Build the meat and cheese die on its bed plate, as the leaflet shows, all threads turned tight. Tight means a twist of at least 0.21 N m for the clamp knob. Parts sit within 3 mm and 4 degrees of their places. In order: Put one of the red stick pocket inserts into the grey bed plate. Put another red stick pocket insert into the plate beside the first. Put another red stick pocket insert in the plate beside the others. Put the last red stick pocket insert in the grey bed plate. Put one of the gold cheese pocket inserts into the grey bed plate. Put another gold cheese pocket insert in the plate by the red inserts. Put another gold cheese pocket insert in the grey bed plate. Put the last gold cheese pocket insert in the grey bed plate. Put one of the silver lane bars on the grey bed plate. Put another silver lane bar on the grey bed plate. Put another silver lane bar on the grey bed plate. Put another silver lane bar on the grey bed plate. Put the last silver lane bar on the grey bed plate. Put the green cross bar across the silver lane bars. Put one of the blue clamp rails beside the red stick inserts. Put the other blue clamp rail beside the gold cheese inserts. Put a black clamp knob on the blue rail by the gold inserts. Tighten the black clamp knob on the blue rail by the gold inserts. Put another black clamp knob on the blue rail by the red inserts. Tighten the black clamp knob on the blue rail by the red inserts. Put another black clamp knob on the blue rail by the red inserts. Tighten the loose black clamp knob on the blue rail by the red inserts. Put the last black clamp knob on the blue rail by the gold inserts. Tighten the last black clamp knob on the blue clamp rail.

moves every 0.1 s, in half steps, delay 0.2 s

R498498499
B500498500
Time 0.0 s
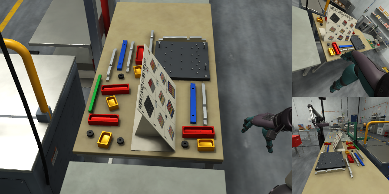C544 R590743444500600500441500581096t515488623i521606624m504606625r487607622l472604602e622617380

B500492500
R501500498 B501483500
B501474500
B501466500
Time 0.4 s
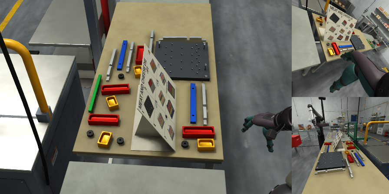C544 R591743445500600500441500581096t515488623i521606624m504606625r487607622l472604602e623616381

B502459500
B502453500
B502447500
B502442500
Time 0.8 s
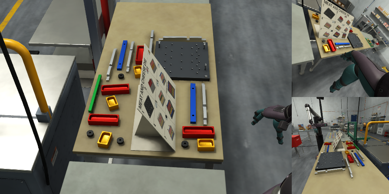C544 R603743454500600500441500581096t515488623i521606624m504606625r487607622l472604602e634616389

B503437500
B503434499
B503431499
B503430500
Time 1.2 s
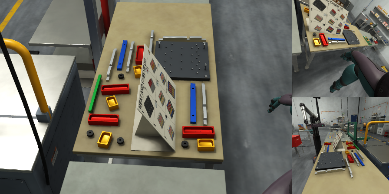C544 R623743470500600500441500581096t515488623i521606624m504606625r487607622l472604602e652616404

B503429500
B502430500
B502431500
B502434500
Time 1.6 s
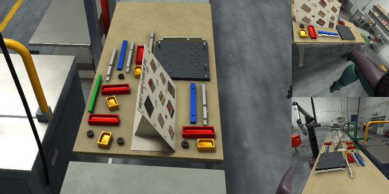C544 R647743489500600500441500581096t515488623i521606624m504606625r487607622l472604602e676616423

B503438500
B503443500
B502448500
B502454500
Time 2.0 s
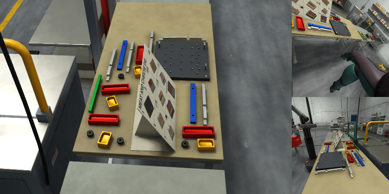C544 R669744506500600500441500581096t515488623i521606624m504606625r487607622l472604602e698616440

B502460500
B501468500
B501476500
B501485500
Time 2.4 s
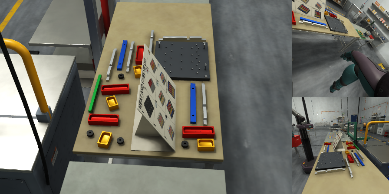C544 R683743518500600500441500581096t515488623i521606624m504606625r487607622l472604602e713616452

B501493500
B502497501
B506495505
B511491510
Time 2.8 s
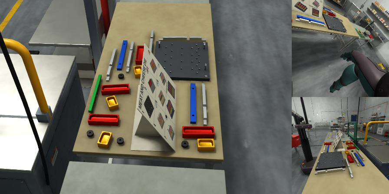C544 R687743521500600500441500581096t515488623i521606624m504606625r487607622l472604602e719616457

B517486515
B522482520
B527478524
B532475528
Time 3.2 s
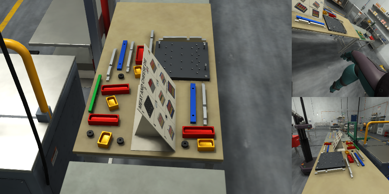C544 R684743528500600500438500579096t515488623i521606624m504606625r487607622l472604602e718616463

B537472532
B541469536
B545466539
B548463542
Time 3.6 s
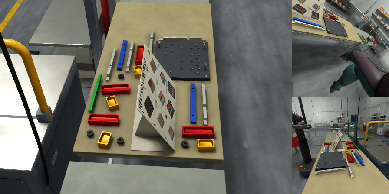C544 R674743546500600500432500573096t515488623i521606624m504606625r487607622l472604602e714616483

B552461545
B554460548
B557459549
B558457551
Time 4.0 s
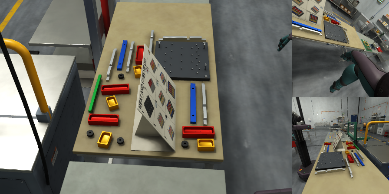C544 R656743570500600500423500564096t515488623i521606624m504606625r487607622l472604602e704616512

B560456552
B560456552
B561456552
B560455552
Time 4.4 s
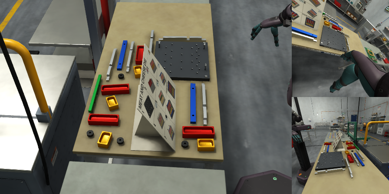C544 R631743596500600500414500551096t515488623i521606624m504606625r487607622l472604602e687616545

B559456552
B558457550
B556458549
B554460547
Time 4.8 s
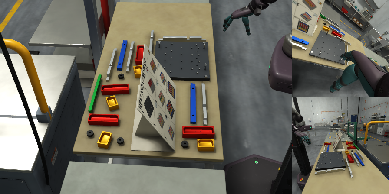C544 R602744618500600500407500538096t515488623i521606624m504606625r487607622l472604602e665616576

B551462545
B548464541
B544466538
B540470535
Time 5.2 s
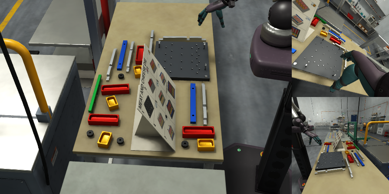C544 R573744633500600500403500525096t515488623i521606624m504606625r487607622l472604602e641616601

B536473532
B531476528
B526479524
B521483519
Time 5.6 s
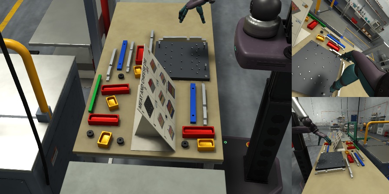C544 R550744642500600500401500515096t515488623i521606624m504606625r487607622l472604602e620616618

B516487514
B511491509
B506496505
hold
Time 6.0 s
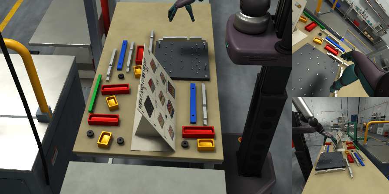C544 R539744646500600500400500510096t515488623i521606624m504606625r487607622l472604602e609616626

hold
hold
hold
hold
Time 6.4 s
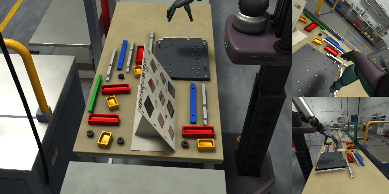C544 R538743646500600500400500509096t515488623i521606624m504606625r487607622l472604602e607616627

hold
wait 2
Rr500498500
Ri501500500m501500500r500475500l501490505
Ri502500500m502500500r501445484l504460505
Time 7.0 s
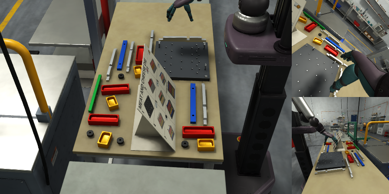C544 R538743646500600500400500509096t515488623i521606624m504606625r487607622l472604602e607616627

Ri502500500r502441459l507438483
Rr502462446l506448457
Rr501487462l503476456
Rl500497473
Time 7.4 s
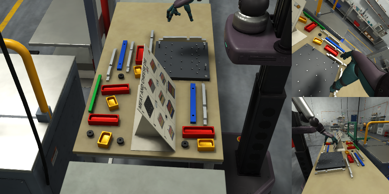C544 R538743646500600500400500509096t515488623i523605624m506606625r489545594l477550598e607616627

Rr501500496l500500493
R497502497t500506501i501491501m500493500l501501496
R481510497t500512501i501485501m500488500
R461522495t500513501i500486501m500488500
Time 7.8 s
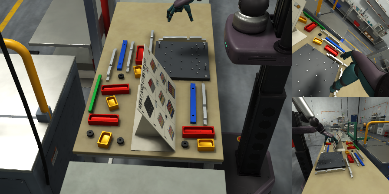C544 R538743646500600500400500509096t515488623i523605624m506606625r490540567l478538562e607616627

R436538494500498500500t500513500i500489500m500488500
R415550494t500512500i500489500m500488500
R400560492t500506500i500496500m500488500
R393562491t500516499i499494499m500493499r500500498l500500499
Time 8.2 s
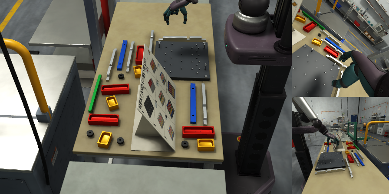C544 R530748646500600500400500509070t515504624i524587626m506591625r490540566l479539560e605621631

R392564490502498501500t500504500i500498500m501496500r499500500l500499500
R390564489t501517498i499490499m500492498r500500499l500500499
R392564490t500497500i501500500m500500501r500500501l500500501
R392564490
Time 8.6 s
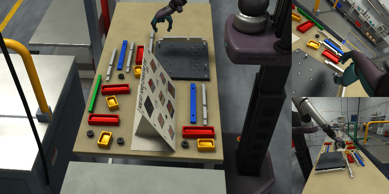C544 R512759644500600500400500508050t515516624i523581625m506581625r490540566l479539559e595635641

R393566491502498501500m500504501
R399570491
R417576491
R440578492
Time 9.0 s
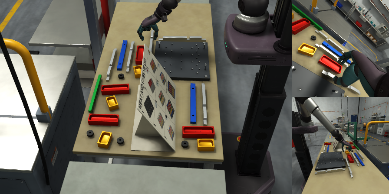C544 R494770643500600500400500507052t515514624i524581625m506581626r490540566l479539560e579648644

R467568495
R486552498e491560508
R496530499e498538506
Re502520504
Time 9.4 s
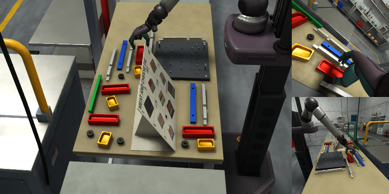C544 R483783642500600500400500507053t515513624i524581625m506581625r490540566l479539560e567661643

Re502506501
Re502504501
Re500500500
hold
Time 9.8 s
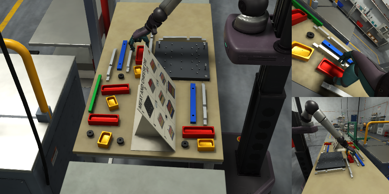C544 R483786642500600500400500507053t515513624i524581625m506581625r490540566l479539560e567666644

hold
R503500500
R503514500
R504528501
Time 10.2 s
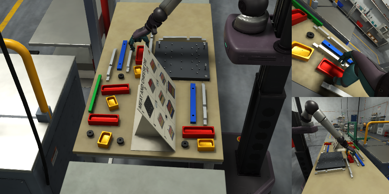C544 R483786642500600500400500507053t515513624i524581625m506581625r490540566l479539560e567666644

R503536500
R503536500
R503524500
R503512500500500500500
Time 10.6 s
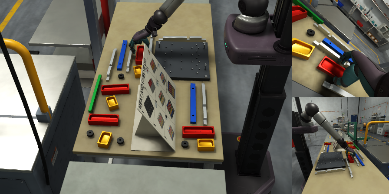C544 R483791642500600500400500507053t515513624i524581625m506581625r490540566l479539560e567670644

hold
Rt500506500i500495500m500495500
hold
Ri499495500m500495500
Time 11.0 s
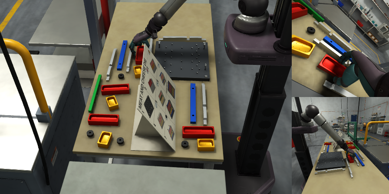C544 R483793643500600500400500507053t515513624i524581625m506581625r490540566l479539560e567673645

Rt500499500i499495500m500495500
Ri499500500m500495500
Rt500506500i500498500m500498499r500500499l500500499
Rt501519497i500494499m500495498r500500497l500500497
Rt502529493i499488497m500490496
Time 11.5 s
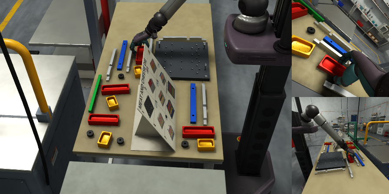C544 R483793643500600500400500507044t515515624i523575625m506574626r490540566l479539560e567673645

R501494498t502528492i499487497m500487496r500500497l501500497
R500474497t502528492i499485497m500485496r500500497l501501498
R500448497r500500497l501501498
R501412498i498485497r500500497l500500498
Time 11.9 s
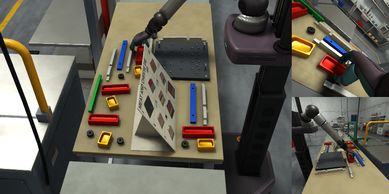C544 R483793643500600500400500507040t515520624i524575625m506575625r490540563l479539557e567673645

R507388501500504500500r500500497l500500498
R520396502500518500500
R536422505498532499500t503528492r500501497l500501498e572464521
R550458507498542499500e602522542
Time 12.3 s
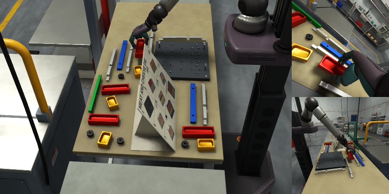C544 R483779643500600500400500508040t515520624i524575625m507575625r491540559l479540554e566661643

R553478512500546500500
R552490511500548500500r499501499l500501498
R549492511502548501500
R550494510500550500500e553540515
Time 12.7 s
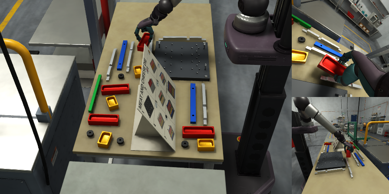C544 R491772645500600500405500532040t516519624i523575625m507575625r491541557l479541552e581659648

R553496509500550500500r500502499e546536511
R553496512500550500500e543530509
R553498512501548498500
R553498509501548498500
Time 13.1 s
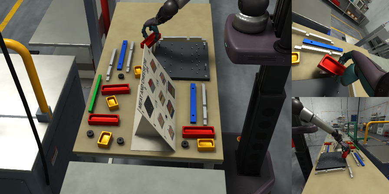C544 R500772647500600499418500558040t516519624i523575625m507575625r490542556l478542551e592667651

R553496509501548498500
R553496509500548500500e520520502
R555498511500548500500
R553498509500548500500
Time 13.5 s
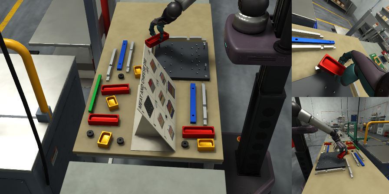C544 R508772649500600500438500579040t516519624i523575625m507575625r490543556l478542551e597670652

R553496509500548500500
R552496511501550498500e510516501
R552496511501550498500
R552498511501548498500
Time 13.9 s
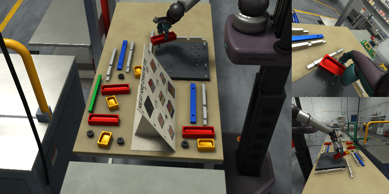C544 R517772651500600499463500593040t516519624i523575625m507575625r490543556l478542551e600673652

R553498509500548500500
R550504510500544500500
R544514507500540500500e507524501
R532534507501530498500
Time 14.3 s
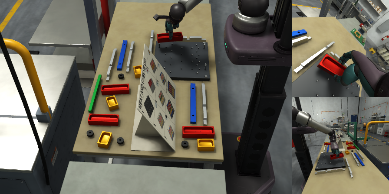C544 R526772653500600500491500600040t516519624i523575625m507575625r490543556l478542551e602675652

R521550503501520498500
R510554501e493542499
R504548498
R503530497
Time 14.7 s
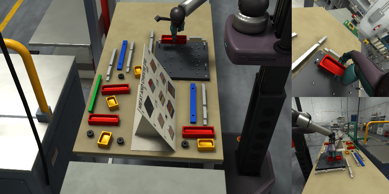C544 R531778655500600500509500600040t516519624i523575625m507575625r490543556l478542551e603680652

hold
R503502497
hold
hold
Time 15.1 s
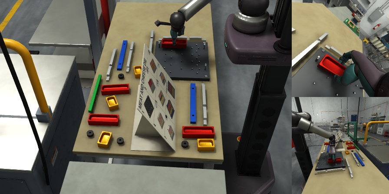C544 R531784655501600500509500600040t516519624i523575625m507575625r490543556l478542551e601685652

hold
hold
R503494497
hold
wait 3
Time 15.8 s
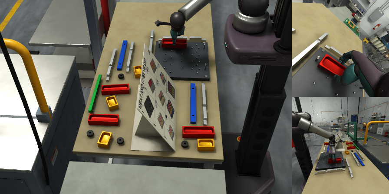C544 R532783654501600500509500600040t516519624i523575625m507575625r490543556l478542551e602685652

R501500496
R500506494
R500510494
R500510497
R501508498
R501508498
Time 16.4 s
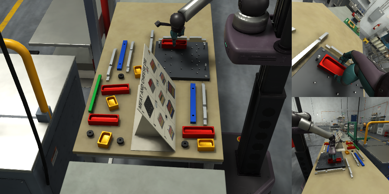C544 R531785654501600500509500600040t516519624i523575625m507575625r490543556l478542551e601686652

R501510498
R503510497
R503506497
hold
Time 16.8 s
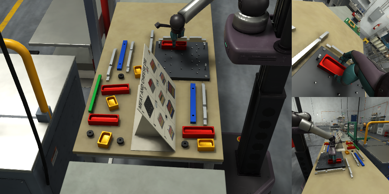C544 R531787654501600500509500600040t516519624i523575625m507575625r490543556l478542551e600687652

hold
R500500497t501515497i500493499m499492498
Rt499500500i500499500m500499500
Rt500498500i500502500m500502500
Rt500497500i500503500m500503500
hold
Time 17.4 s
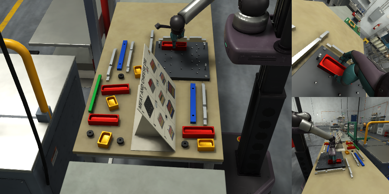C544 R531788654501600500509500600042t515518624i524575625m506575625r490543556l478542551e600687652

R501500498m500501500
R503488497t500499500r500499501l500500501
R503466497503498500500i500499500r500498504l500498504e511484502
R503444484503492500500t500497500i500503500m500503500l501497504
